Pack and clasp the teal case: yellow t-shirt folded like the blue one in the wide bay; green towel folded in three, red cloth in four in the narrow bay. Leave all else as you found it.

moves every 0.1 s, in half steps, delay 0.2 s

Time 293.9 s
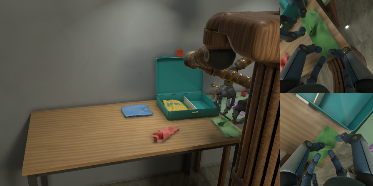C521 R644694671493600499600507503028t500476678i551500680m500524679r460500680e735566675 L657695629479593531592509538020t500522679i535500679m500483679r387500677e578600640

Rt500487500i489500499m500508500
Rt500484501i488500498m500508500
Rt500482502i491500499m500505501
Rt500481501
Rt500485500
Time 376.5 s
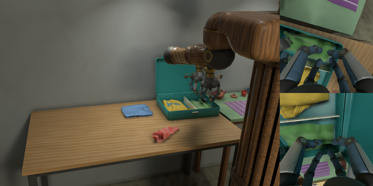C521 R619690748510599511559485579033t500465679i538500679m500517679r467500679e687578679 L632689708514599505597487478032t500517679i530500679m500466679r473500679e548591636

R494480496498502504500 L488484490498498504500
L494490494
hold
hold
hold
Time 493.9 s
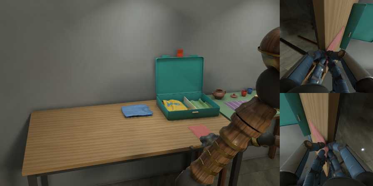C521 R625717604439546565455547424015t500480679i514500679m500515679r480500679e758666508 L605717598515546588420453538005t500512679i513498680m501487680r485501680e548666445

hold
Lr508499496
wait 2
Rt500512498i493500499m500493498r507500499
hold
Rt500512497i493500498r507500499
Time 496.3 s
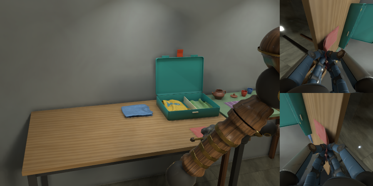C521 R626703602441554560456541420006t500489680i513503680m501514680r488499679e763659518 L606703596515554583419459542005t500512679i513498680m501487680r487501679e538659450

R502454492492498498500 L502456492492500498500
R502456490490498498500 L504456490492500496500
R502456488490500498500 L502456488490500496500
R502456488490500498500 L502456488490502498500
R504456488492500498500e501482526 L504456488490502498500
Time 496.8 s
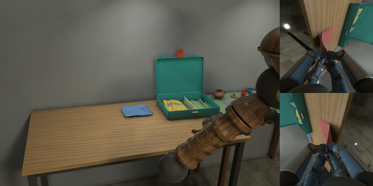C521 R627691599442561555457535417006t500489680i513503680m501514680r488499679e766653527 L607691593517561578418465545005t500512679i513497680m501487680r487501679e531653456

R504458486492500496500e499484522 L504456488490500498500
R504456486490500496500 L504456486492500498500
R504458486490500498500 L504458484492500498500
R504460486492500498500 L502460486490500498500
R504460484492500498500 L504462484492500498500e493486520
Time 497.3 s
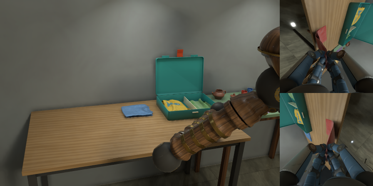C521 R628680596444567549458529414006t500489680i513503680m501514680r488499679e766648533 L608679590519567572417471548005t500512679i513497680m501487680r487501679e526646461

R504462482492500498500 L504462482492500498500e496490514
R505462480494500498500 L505462480494500498500e494488514
R507464478494500498500 L507464478494500498500
R507464476492500498500 L509464476494500498500
R507464476492500498500 L509464476492500498500
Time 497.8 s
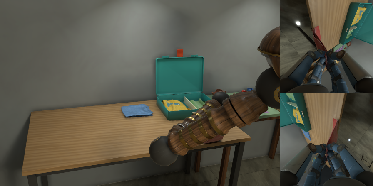C521 R629669591446571545458524412006t500489680i513503680m501514680r488499679e766643538 L609669585521571567417477550005t500512679i513497680m501487680r487501679e524643465

R507464474494500498500 L507464474492500498500
R509466472494498498500 L507466472494500498500
R509466470494500498500 L509466470494500498500
R509468470494500498500 L509468470494500500500
R507472472494500498500 L509472472494500500500
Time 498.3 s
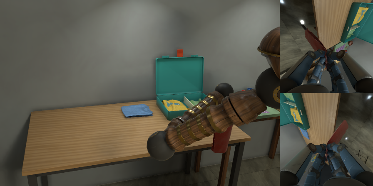C521 R631660584447575540459519411006t500489680i513503680m501514680r488499679e767639542 L611660578522575563416482551005t500512679i513497680m501487680r487501679e521639468

R507476474494500500500 L509474476494500498500
R507478478494500500500 L507478478494502498500
R506482482496500498500 L505482480
R502486484 L504486484498500500500
R502488486498500500500 L504490486496500500500
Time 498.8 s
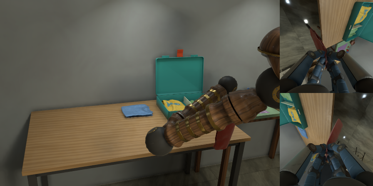C521 R633654578448577536459515410006t500489680i513503680m501514680r488499679e766637545 L613654571523577559416485553005t500512679i513497680m501487680r487501679e520636470

hold
R502498496 L502496496500500500500
L500498498
hold
hold
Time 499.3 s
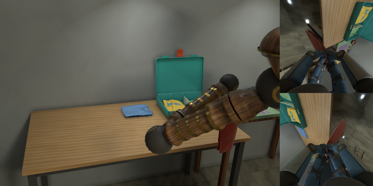C521 R634653576448578536459514410006t500489680i513503680m501514680r488499679e766637545 L614652570523578558416486553005t500512679i513497680m501487680r487501679e520636471

hold
hold
hold
hold
hold
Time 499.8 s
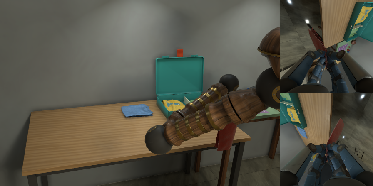C521 R634653576448578536459514410006t500489680i513503680m501514680r488499679e766637545 L614653570523578558416486553005t500512679i513497680m501487680r487501679e520636471

hold
hold
hold
hold
hold
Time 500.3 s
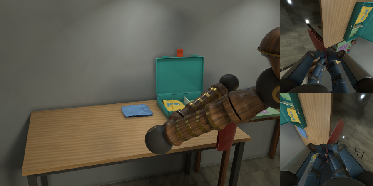C521 R634653576448578536459514410006t500489680i513503680m501514680r488499679e766637545 L614653570523578558416486553005t500512679i513497680m501487680r487501679e520636471

hold
hold
hold
hold
hold
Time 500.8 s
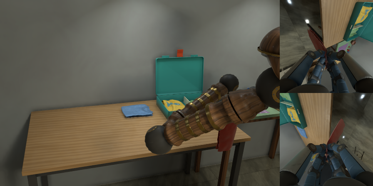C521 R634653576448578536459514410006t500489680i513503680m501514680r488499679e766637545 L614653570523578558416486553005t500512679i513497680m501487680r487501679e520636471

hold
hold
hold
hold
hold
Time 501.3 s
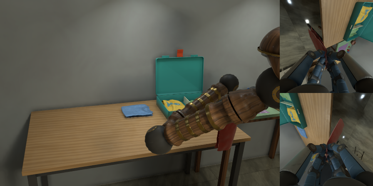C521 R634653576448578536459514410006t500489680i513503680m501514680r488499679e766637545 L614653570523578558416486553005t500512679i513497680m501487680r487501679e520636471

hold
hold
hold
hold
B504498500
B509496500
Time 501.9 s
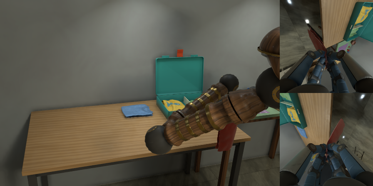C521 R634653576448578536459514410006t500489680i513503680m501514680r488499679e766637545 L614653570523578558416486553005t500512679i513497680m501487680r487501679e520636471

B516494500
B522492500
L502500502 B527489500
B531487500
B536485500
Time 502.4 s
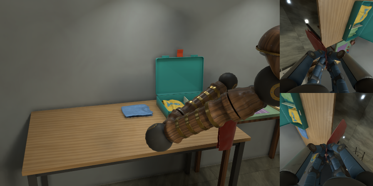C521 R634653584448578536459514410006t500489680i513503680m501514680r488499679e767637555 L614653578523578558416486553005t500512679i513497680m501487680r487501679e521636481

B540484499
B543483499
B546481500
B548480500
B549480500
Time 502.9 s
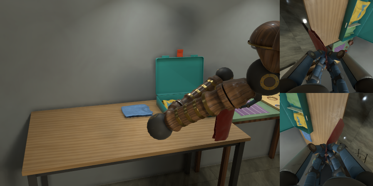C521 R637653608448578536459514410006t500489680i513503680m501514680r488499679e769637579 L617653602523578558416486553005t500512679i513497680m501487680r487501679e523636506

B550480500
B551479500
R500498498 B550479499
B549480499
B547481500
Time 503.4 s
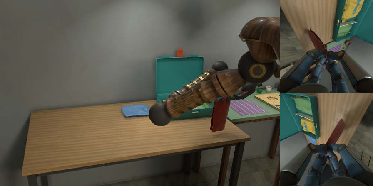C521 R640653638448578536459514410006t500489680i513503680m501514680r488499679e773637609 L620653631523578558416486553005t500512679i513497680m501487680r487501679e526636536

B544482500
B541484500
B537485500
B533487500
B528489500
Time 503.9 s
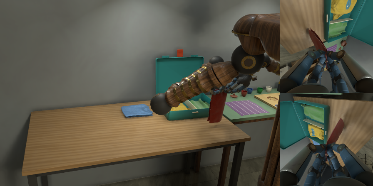C521 R642653664448578536459514410006t500489680i513503680m501514680r488499679e775637635 L622653658523578558416486553005t500512679i513497680m501487680r487501679e529636562

B523491500
B517493500
B511495500
B506497500
hold
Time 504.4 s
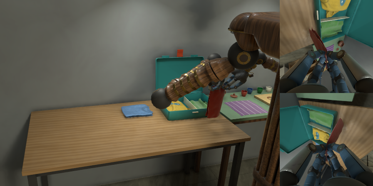C521 R644653678448578536459514410006t500489680i513503680m501514680r488499679e776637647 L624653672523578558416486553005t500512679i513497680m501487680r487501679e530636574

hold
hold
hold
hold
hold
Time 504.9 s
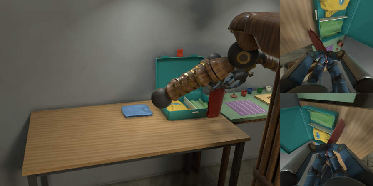C521 R644652679448578536459514410006t500489680i513503680m501514680r488499679e776637648 L624652673523578558416486553005t500512679i513497680m501487680r487501679e530636575

hold
hold
hold
hold
hold
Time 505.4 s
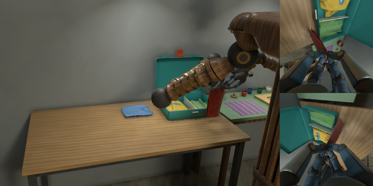C521 R644652679448578536459514410006t500489680i513503680m501514680r488499679e776637648 L624653673523578558416486553005t500512679i513497680m501487680r487501679e530636575

hold
hold
hold
hold
hold
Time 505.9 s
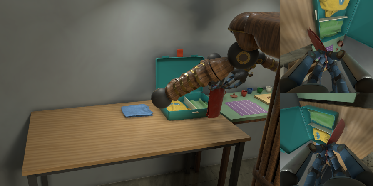C521 R644653679448578536459514410006t500489680i513503680m501514680r488499679e776637648 L624653673523578558416486553005t500512679i513497680m501487680r487501679e530636575

hold
hold
hold
hold
hold
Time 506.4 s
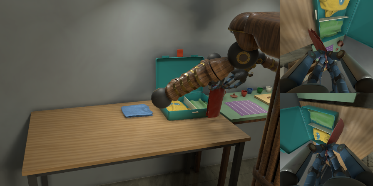C521 R644653679448578536459514410006t500489680i513503680m501514680r488499679e776637648 L624653673523578558416486553005t500512679i513497680m501487680r487501679e530636575

hold
hold
hold
hold
hold
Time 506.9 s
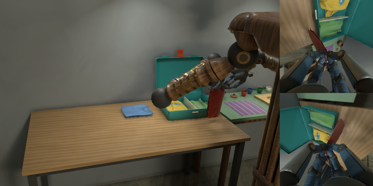C521 R644653679448578536459514410006t500489680i513503680m501514680r488499679e776637648 L624653673523578558416486553005t500512679i513497680m501487680r487501679e530636575

hold
R498498504 L498498504
R496498510 L496498510
R492500516498502500500 L492500516498502500500
R490500518 L489500522
R489500524498502500500 L487500526498502498500
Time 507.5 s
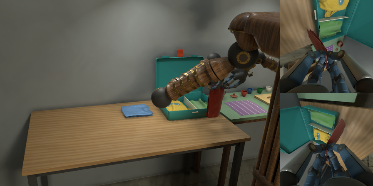C521 R643652681449578536458514410006t500489680i513503680m501514680r488499679e775636649 L623653675523578558416486553005t500512679i513497680m501487680r487501679e529635576

R489500528498502498500 L487498530498502498500
R487500532498502498500 L485498536498502500500
R485500536498502500500 L485502538498502500500
R485500538496502500500 L485502538498502498500
R487502536496502500500 L485500538496502498500
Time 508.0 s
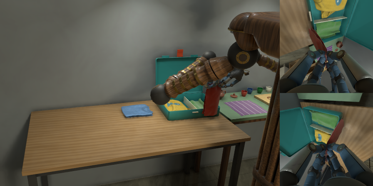C521 R639653689450580535457512411006t500489680i513503680m501514680r488499679e770634654 L619653684525580555418488555005t500512679i513497680m501487680r487501679e529631580

R487502536498502500500 L485500538
R489502538498502500500 L487502540498502500500
R489502538496502500500 L489504540496502498500
R489504538496502498500 L489504538496502498500
R491506540496502498500 L489506538496500500500
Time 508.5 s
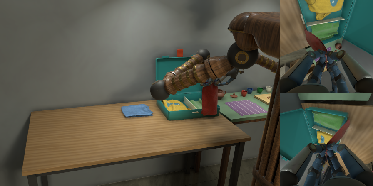C521 R635654700451581532456509411006t500489680i513503680m501514680r489499679e766631659 L615654695527581551419491557005t500512679i513497680m501487680r487501679e529627586

R491508538494500500500 L491508540496500500500
R493512538494500500500 L493512538496500498500
R493512538496500500500 L491514538496500498500
R493514538496500500500 L491514538494498500500
R491514538494500500500 L491512538494498500500
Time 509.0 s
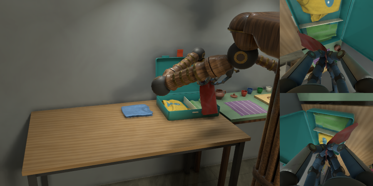C521 R632657711453584528455504411006t500489680i513503680m501514680r489499679e761627663 L612657706529583547419496558005t500512679i513497680m501487680r487501679e531624593

R491514540494500498500 L491514538496500498500
R493514538496500498500 L493516538496500498500
R493516536496500500500 L491514538496500500500
R493514538498502500500 L491514536496500500500
R491514536498502500500 L491516536
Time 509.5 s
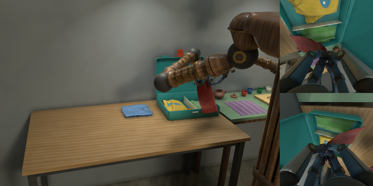C521 R630662722454586523456500410006t500489679i513503680m501514680r489499679e755625666 L609662717530586542419500558005t500512679i513497680m501487680r487501679e535622601

R493516536496500500500 L493516536498500500500
R493516532 L493514534496500500500
R493514530498500500500 L493514530
R495512524498500498500 L495514524498498500500
R497510520 L496510518e513490520
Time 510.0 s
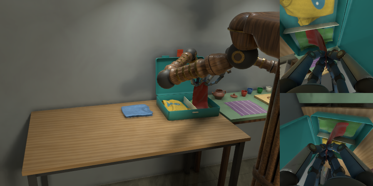C521 R627667733454587520455497411006t500489679i513503680m501514680r489499679e749623669 L607667728531587538419503559005t500511679i513497680m501487680r487501679e540619608

R498508514498502500500 L498506514500500500500
R498506510 L498504510500500500500
L498502504
R500498500
hold
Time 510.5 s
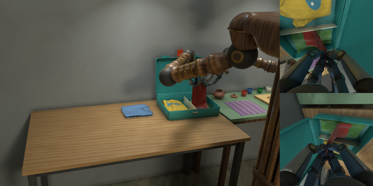C521 R626670738455588518455495411006t500489679i513503680m501514680r489499679e746622670 L606670733531588537419504558005t500511679i513497680m501487680r487501679e542618611

hold
hold
R500500500 L500500500
R500502502 L500502502498500500500
R500504504498500500500 L500504504
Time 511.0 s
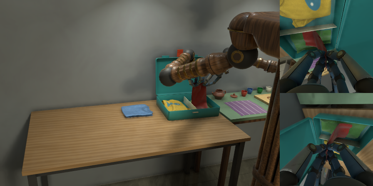C521 R626670738455587518455496411006t500489679i513503680m501514680r489499679e746622670 L606670733531587537419504558005t500511679i513497680m501487680r487501679e542618611

R498506506 L498504506498500500500
R498506506498500500500 L498506506498500498500
R498508506498500498500 L498508508
R498510508498500498500 L498510508498500500500
R498512510498500500500e482490510 L496510508496500500500
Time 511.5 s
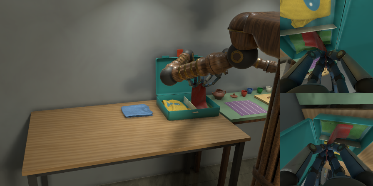C521 R625672740456588517455494411006t500489679i513503680m501514680r489499679e744622671 L605672735532588536419506558005t500511679i513497680m501487680r488501679e544618613

R498512510496500500500 L496514510
R498514510 L498516510498500500500
R498516508498500500500 L498516508496500500500
R498516508496500500500 L498514508496500500500
R498516506 L500516506
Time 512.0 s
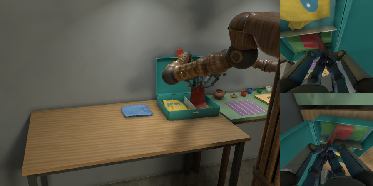C521 R624677743456589514455491411006t500489679i513503680m501514680r489499679e740620672 L604677738532589532419508558005t500511679i513497680m501487680r488501679e547617616

R498518506 L498518506
R500520504 L498520504
R500518504 L498520504
R500520504 L498520504
R498520504 L500520504
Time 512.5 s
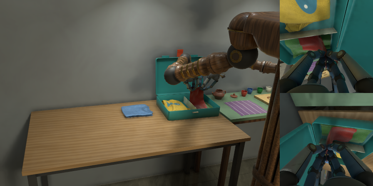C521 R624683746456589512455490411006t500489679i513503680m501514680r489499679e737622672 L603683741532589531419509558005t500511679i513497680m501487680r488501679e550618618

R500518502 L500518502
R500516500 L500516500
R500514496504500500500 L500512496504500500500
R502512490508500500500 L500512490506500500500e496508492
R504510486508500500500 L502510486508500502500
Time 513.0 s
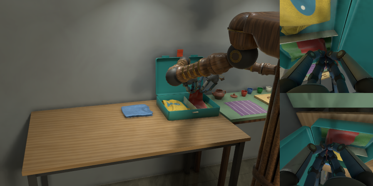C521 R623688746456589513455491411006t500489679i513503680m501514680r489499679e736624671 L603688741532589532419508558005t500511679i513497680m501487680r488501679e551621618

R504508484508500502500 L504508482508500502500
R505510480508500502500 L505510480508500502500
R505510478508500502500 L505510478508500500500
R507508478508500502500 L505508478508500500500
R505508476506500502500e516514488 L505508476508500502500
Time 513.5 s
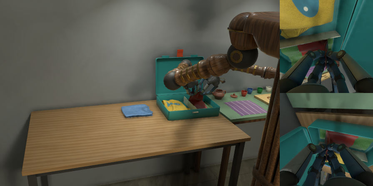C521 R624691743455587520455497411006t500489679i513503680m501514680r489499679e741629667 L604691737531587539419503558005t500511679i513497680m501487680r488501679e548626611

R505508478506500502500 L505508476508500502500
R505508480508500502500 L505508480506500500500
R507508478506500502500 L505508480506500500500
R507508478506500500500 L507508478506500502500
R505508480506500500500 L505508478506500502500
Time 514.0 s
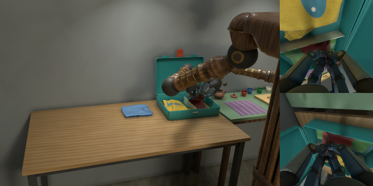C521 R626694737453585526455502411006t500489679i513503680m501514680r489499679e747634662 L605693732530584545419498558005t500511679i513497680m501487680r488501679e545632603

R503508478506500502500 L505508480506500502500
R505508480506500502500 L505508480506500502500
R505506478506500502500 L505508478506500500500
R505508478506500500500 L507506478506500500500e496512482
R505506480506500500500 L505506480506500502500
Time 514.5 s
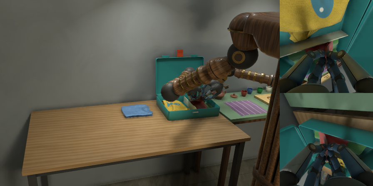C521 R627696732452582531455507411006t500489679i513503680m501514680r489499679e751640657 L606696727528582550419493558005t500511679i513497680m501487680r488501679e544637596

R504504482 L504504482
R504504484504500502500 L504504484504500500500
R504504488 L504504486
R502502488504500500500 L502502488502500500500
R502500490 L502500490502500500500
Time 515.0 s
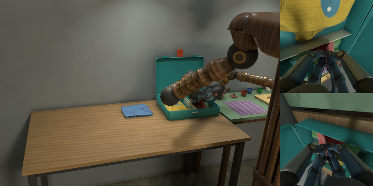C521 R628698728451580534455510411006t500489679i513503680m501514680r489499679e753644653 L608698723527580553419490557005t500511679i513497680m501487680r488501679e543640591

R502502490502500500500 L502502490502500500500
hold
hold
hold
hold
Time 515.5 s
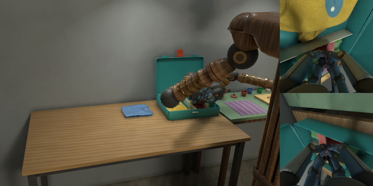C521 R628698727451580535455512412006t500489679i513503680m501514680r489499679e754645651 L608698721527580554419489557005t500511679i513497680m501487680r488501679e543642589

R502498494 L502498494
R502496490 L502498492
R502496490 L502496490
R502498490 L502496488
R504498490 L504498488
R504498490 L504500490
